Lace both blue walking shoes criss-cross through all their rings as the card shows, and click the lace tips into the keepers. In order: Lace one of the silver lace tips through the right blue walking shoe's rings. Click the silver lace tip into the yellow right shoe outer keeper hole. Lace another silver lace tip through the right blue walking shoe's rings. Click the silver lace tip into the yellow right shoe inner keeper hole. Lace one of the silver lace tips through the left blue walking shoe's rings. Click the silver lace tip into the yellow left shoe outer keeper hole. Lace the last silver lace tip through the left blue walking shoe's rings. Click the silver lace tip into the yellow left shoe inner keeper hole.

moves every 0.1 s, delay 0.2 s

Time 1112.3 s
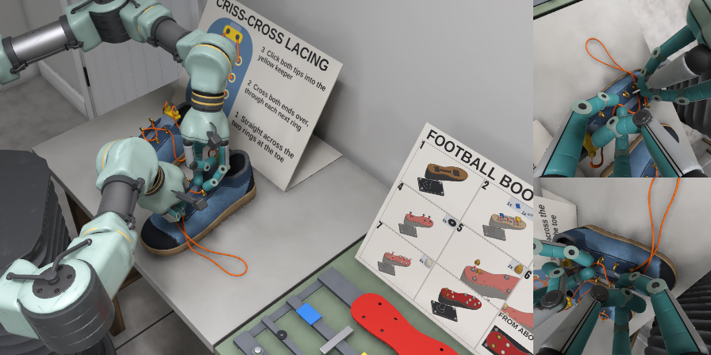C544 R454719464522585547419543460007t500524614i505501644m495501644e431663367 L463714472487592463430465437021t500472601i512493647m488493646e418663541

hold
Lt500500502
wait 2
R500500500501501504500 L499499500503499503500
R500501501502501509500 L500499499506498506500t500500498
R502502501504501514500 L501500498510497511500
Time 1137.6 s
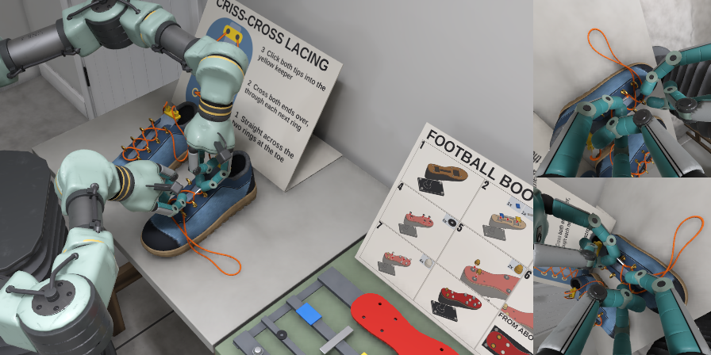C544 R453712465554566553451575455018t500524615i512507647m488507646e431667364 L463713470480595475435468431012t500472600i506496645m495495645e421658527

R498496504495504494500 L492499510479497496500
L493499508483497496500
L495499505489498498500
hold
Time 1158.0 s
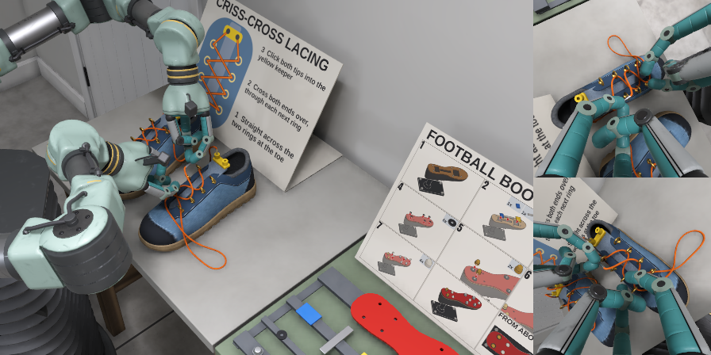C544 R449714475555571544457569442018t500524615i512506647m488507646e435658384 L458712487502589455427470438010t500472600i505499643m495499644e406665564

R513487498513487505500 L504498495497501508500
R511488498511489504500
R507491499508493503500
hold
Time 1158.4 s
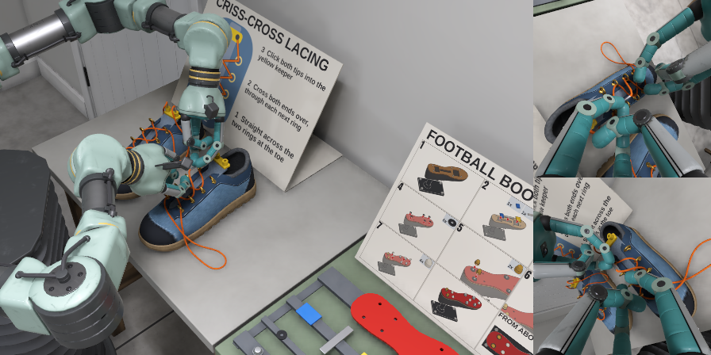C544 R454710474542567561461575446018t500524615i512506647m488507646e433666370 L461712484488585449432456442010t500472600i505499643m495499644e411667557

hold
hold
hold
hold
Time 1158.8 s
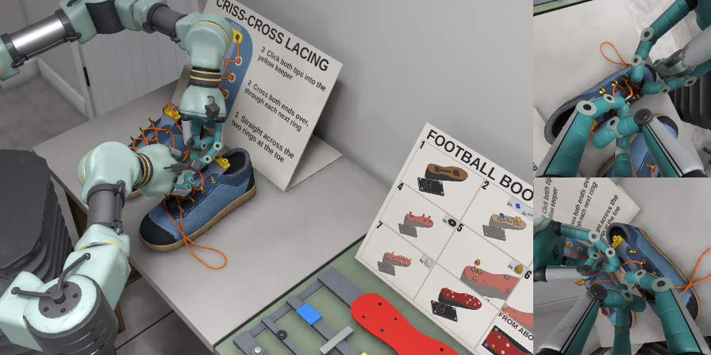C544 R455709474538564567461577449018t500524615i512506647m488507646e432669365 L461712484487585449432455442010t500472600i505499643m495499644e412667556

R500499502498501502500
R501499504495502504500
R502498507491504507500
R503498509488506509500
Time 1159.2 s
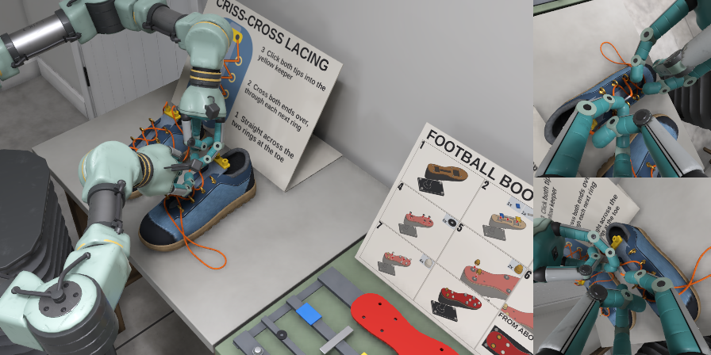C544 R455709475538565566460576448018t500524615i512506647m488507646e432669365 L461712484487585450432455442010t500472600i505499643m495499644e412667556

R503497510487508511500
R503498511486508512500
R503498510486508511500
R503499509487507510500
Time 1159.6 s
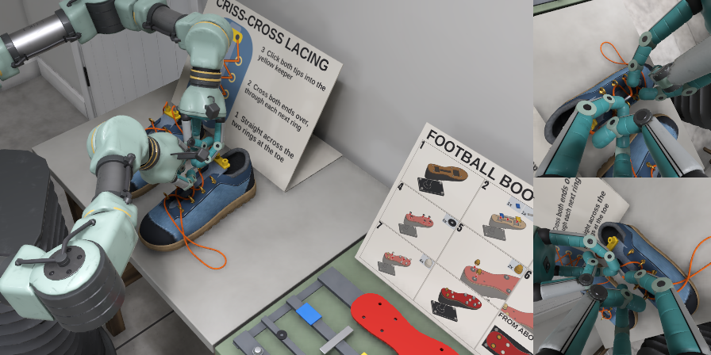C544 R457709477534577555449564443018t500524615i512506647m488507646e434662374 L461712484487585450432455442010t500472600i505499643m495499644e412667556

R502501507491506508500
R501503505494504505500
R501504503
R500503501
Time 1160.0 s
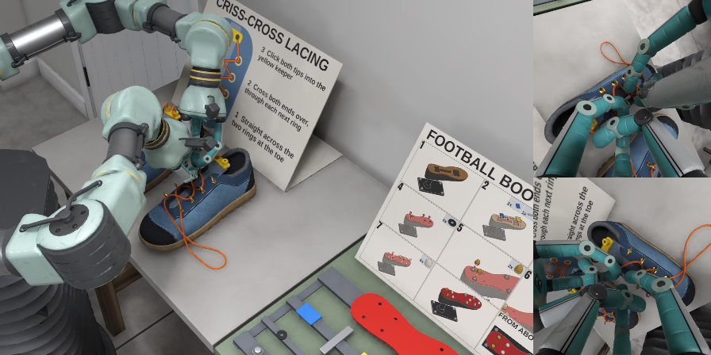C544 R458709480529586542439550439018t500524615i512506647m488507646e435656385 L461712485487585450432455442010t500472600i505499643m495499644e412667556

hold
hold
hold
R499499500i491495496m510495496
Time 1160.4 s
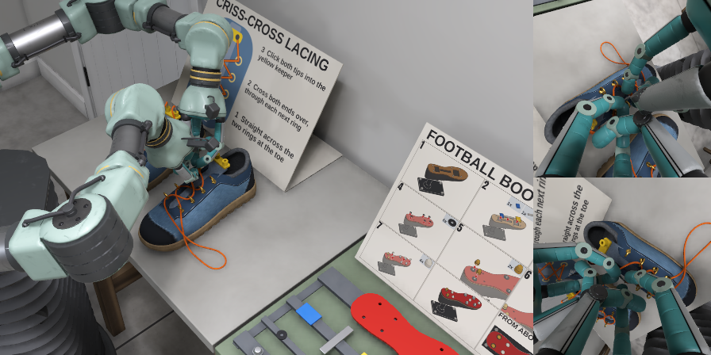C544 R458711480528588539436548439018t500524615i512506647m488507646e435655387 L461712485487585450432455442010t500472600i505499643m495499644e412667556

hold
hold
Ri492496496m506496497
Ri489496495m508495496
Rt500500499i486495493m511494494
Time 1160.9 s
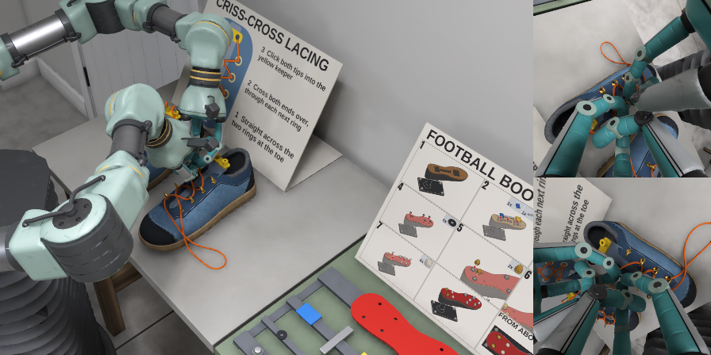C544 R458711481528588539437548439009t500524615i506503644m495503644e435655387 L461712485487585450432455442010t500472600i505498643m495498644e412667556

Ri485496492m513494493
Ri482497489m515495491
Ri482498489m517496489
hold
hold
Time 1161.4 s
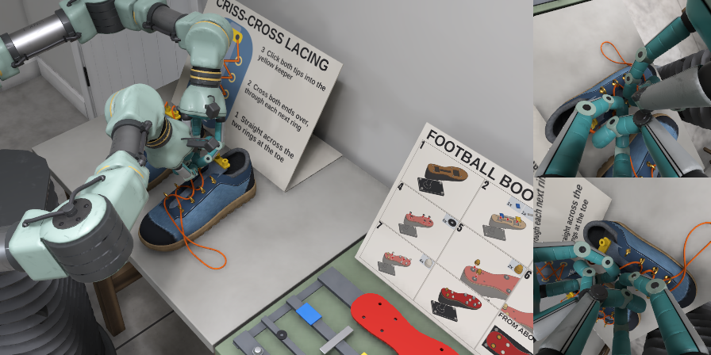C544 R458711480528588539436547439007t500524614i505501645m495501645e435655387 L461712485487585450432456442010t500472600i506498644m495498644e412667556

Li507496501m493496501
Lt500500501i509495501m491495501
Lt500499502i508496500m492496500
Li507496502m493496502
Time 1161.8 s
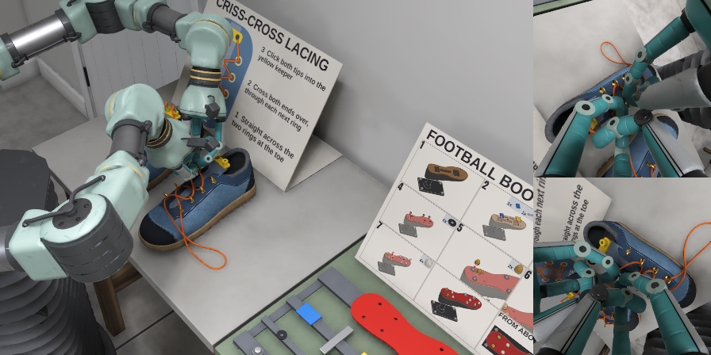C544 R458711481528588539437548439007t500524614i505501645m495501645e435655387 L461712485487585449432455442013t500472600i507496643m494496643e412667556

Li501499502m498499502
Lt500500498i499500502m501500502
Lt500501498i497501501
hold
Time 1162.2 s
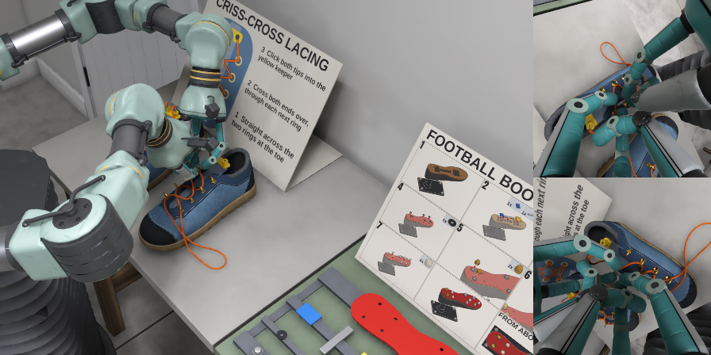C544 R458711481528588539437548439007t500524614i505501645m495501645e435655388 L461712484487585449432455442025t500471602i515492645m486492645e412667556

hold
hold
R496501498499499500500 L500496501
R492503496498499499500 L501494502t500499501
R486507493497498498500 L500493505500502498500t500499502
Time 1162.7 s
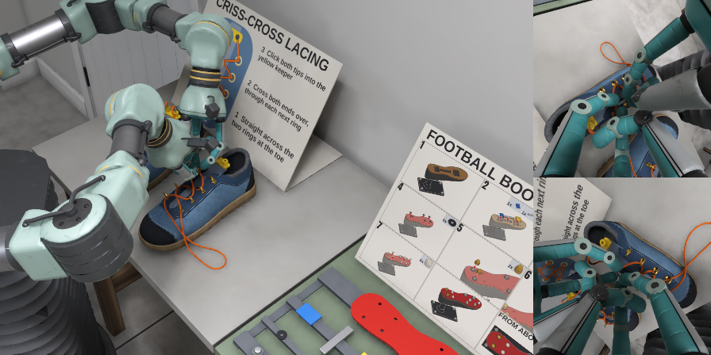C544 R458711481528588539437548439007t500524614i505501645m495501645e435655388 L461712485487585449432455442021t500472600i512493646m488493646e412667556

R482509492496497498500 L497495508501505495500
R481511494496497498500 L492499510502508492500
R484511498 L488503510502509491500
R488509501498498499500 L489504507502508492500t500501498
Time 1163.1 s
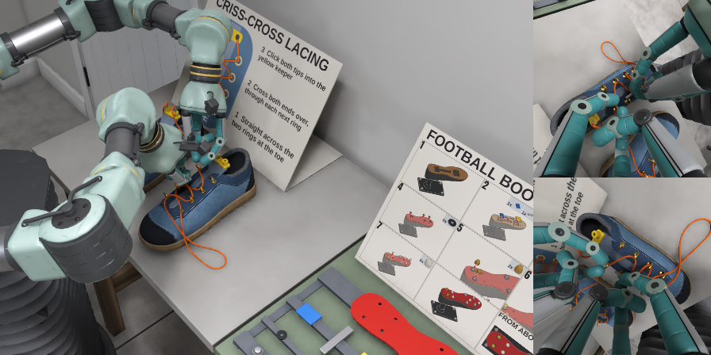C544 R454714479529588537439547436007t500524614i505501645m495501645e435655387 L461710486488586450429458444021t500471602i512493646m488493646e411666557

R493507503 L492502504501505495500
hold
L498499500500501499500
hold
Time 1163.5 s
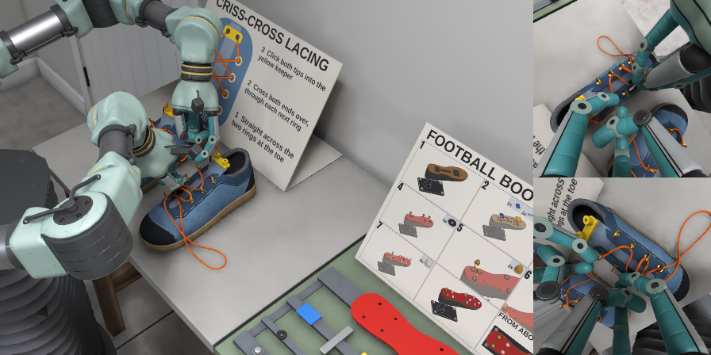C544 R450717479529589535441546433007t500524614i505501645m495501645e435655388 L458712489492588453421465449021t500472600i512493646m488493646e408666561

Lt500500501
L498499499
Lt500499502
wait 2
R499499500498499498500 L499500499499501500500t500500498
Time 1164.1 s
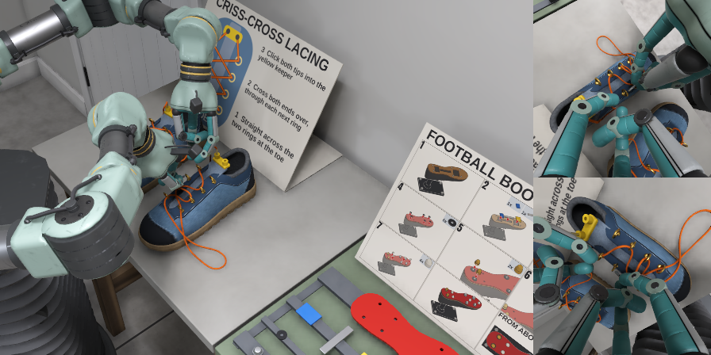C544 R450717479529589535441546433007t500524614i505501645m495501645e435656389 L458712489492588453421465450021t500472602i512493646m488493646e408666561

R499499500496497496500 L500501500499502499500
R498500501492495493500 L500503500498503498500
R498500501490493490500 L500503500497503498500
R498501501489493490500 L499502500
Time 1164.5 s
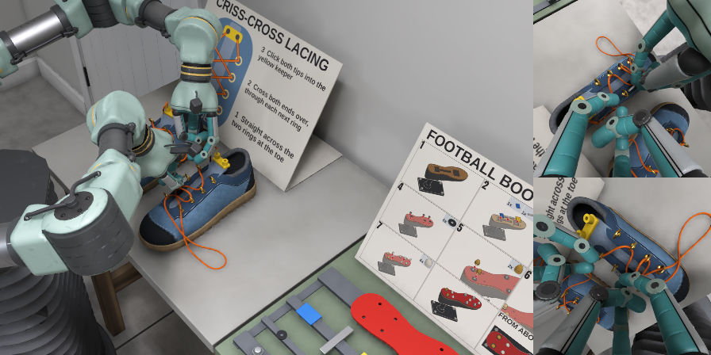C544 R451717479530589534443545431007t500524614i505501645m495501645e435655390 L458712489491587452420465451021t500472601i512493646m488493646e408667561

R500501501491494491500 Lt500500501
R500502500494496494500 Lt500500502
R501502500497498497500
hold
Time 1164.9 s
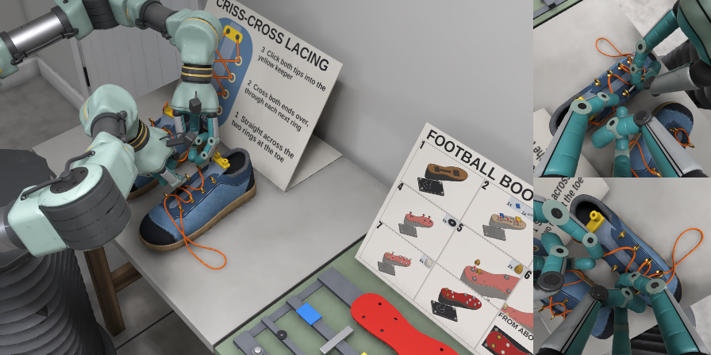C544 R451718480537589526453542422007t500524614i505501645m495501645e434650396 L458713489492586450418465454021t500472601i512493646m488493646e408668562

hold
Lt500500498
hold
hold
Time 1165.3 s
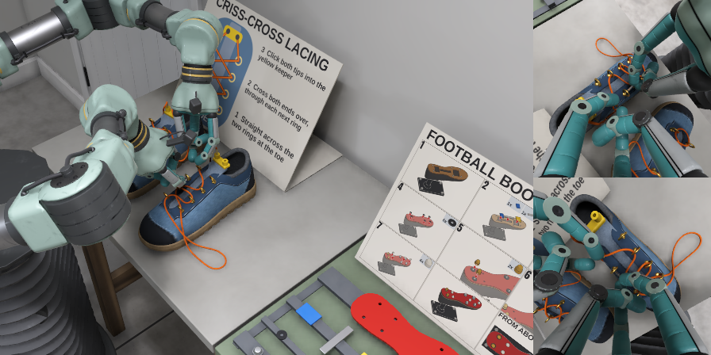C544 R451719480538589525455541421007t500524614i505501645m495501645e434649397 L458713489492586450418465454021t500472602i512493646m488493646e408668562

L499499499
R499499500
R500499501 Lt500500501
R501499502
R502500502501501499500 Lt500500502
R502500502504503497500
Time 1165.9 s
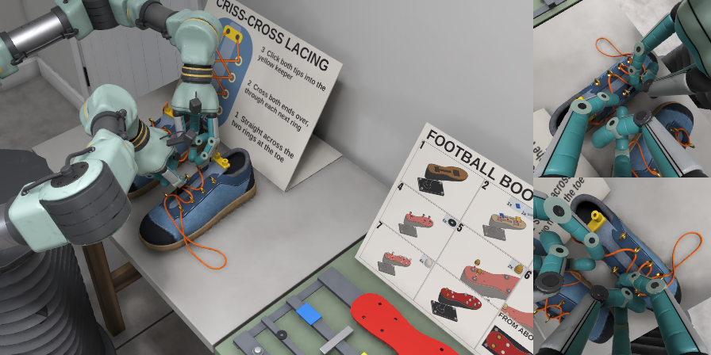C544 R451719480538589525455541421007t500524614i505501645m495501645e434649398 L458713489492586450418465454021t500472601i512493646m488493646e408668562

R501501502508505494500
R500501502512507491500 Lt500500498
R499502501514508488500
R498501501515508488500 Lt500501498
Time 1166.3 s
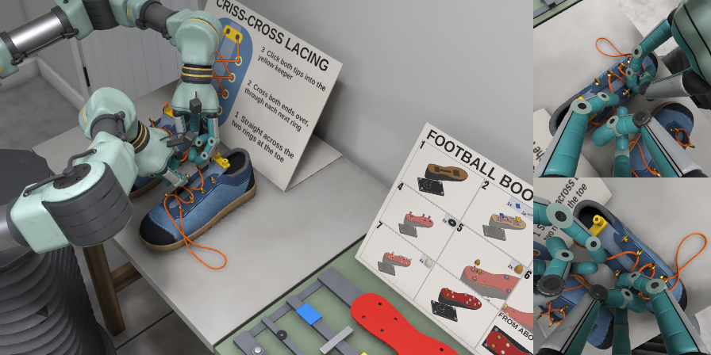C544 R452719481542587527454545424007t500524614i505501645m495501645e434650398 L458713489492586450418465454021t500472603i512493646m488493646e408668562

R497501501513507490500
R498499501510505493500 Lt500500501
Re501502500
hold
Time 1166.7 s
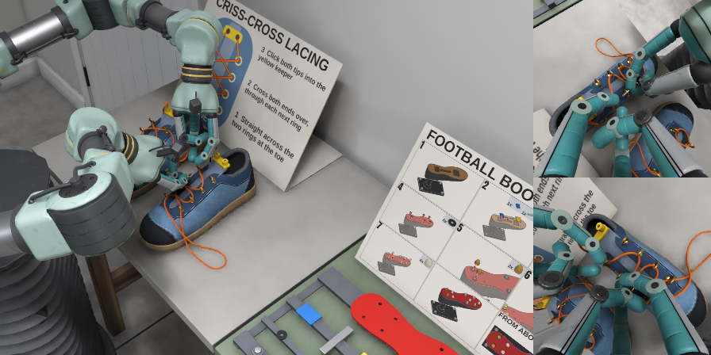C544 R452720482556575536455564438007t500524614i505501645m495501645e435654396 L458713489492586450418465454021t500472600i512493646m488493646e408668562

Lt500500501
Lt500500501
hold
Lt500500498
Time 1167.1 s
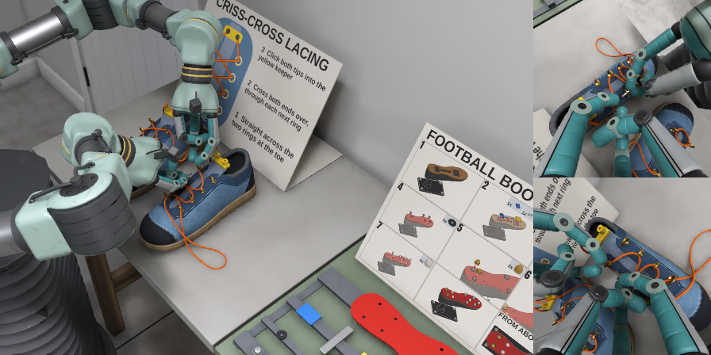C544 R452720482558572537455567440007t500524614i505501645m495501645e436654397 L458713489492586450418465454021t500472602i512493646m488493646e408668562

hold
L498499499
L497501498
R500499500 L495504496t500500501
L494508495
L493510493t500500502
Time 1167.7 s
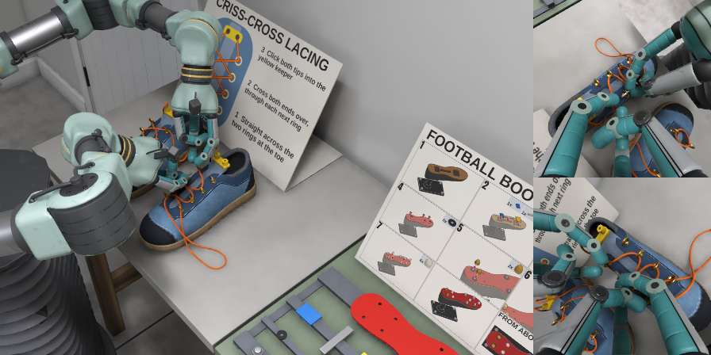C544 R452720482558572537455567440007t500524614i505501645m495501645e436653397 L458714489492586450418465454021t500472600i512493646m488493646e408668562

Rt500500498i496501497m504501497 L494510493500501499500
Ri493501495m507501495 L495508494
Rt500500499i492503495m509502494 L497506495
Rt500500501i489502493m512500492 L498504496500500500500t500500498
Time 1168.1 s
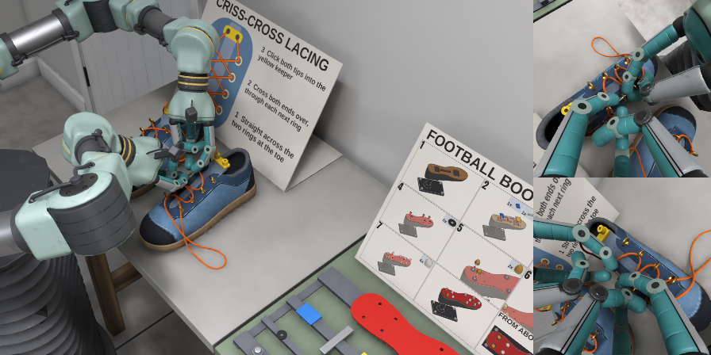C544 R453720482558572537455567440008t500524613i506501644m494501644e436654397 L456717487492586450418465454021t500472602i512493646m488493646e408670563

Rt500500502i486500492m515499492
Ri483498490m516497491
hold
L499499499
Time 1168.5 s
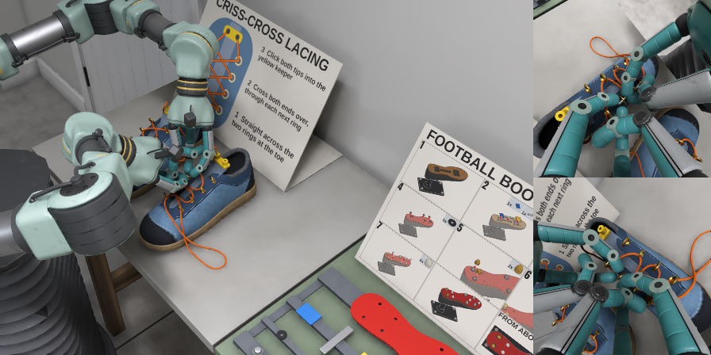C544 R453720483558572537455567440009t500524614i506503644m495504644e436654397 L456719486492586450418465454021t500472600i512493646m488493646e408672562

Lt500500501
Lt500500502
hold
R499498500
hold
Lt500500498
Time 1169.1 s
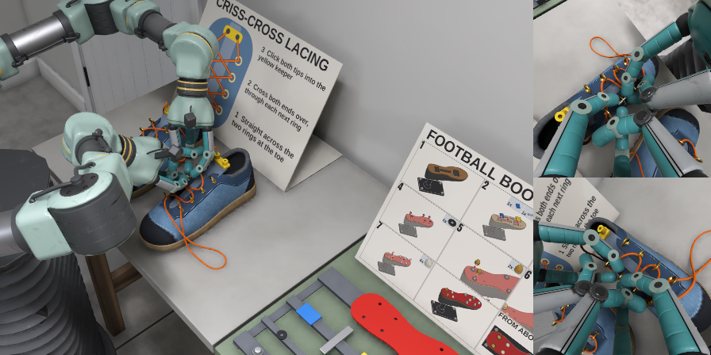C544 R453720482558572537455567440009t500524614i506503644m495503644e436654397 L456719486492586450418465454021t500472602i512493646m488493646e408672562

hold
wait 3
L498499499t500500501
Lt500500502
hold
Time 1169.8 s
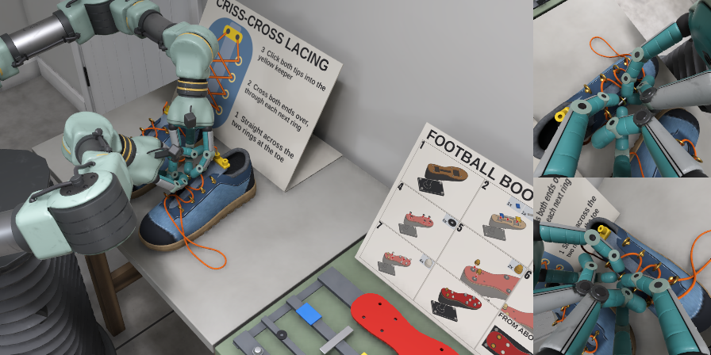C544 R453720483558572537455567440009t500524614i506503644m495503644e436654397 L456719486492586450418465454021t500472600i512493646m488493646e408672562

hold
L499499499
Lt500500498
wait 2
Li490505497m510506497
hold
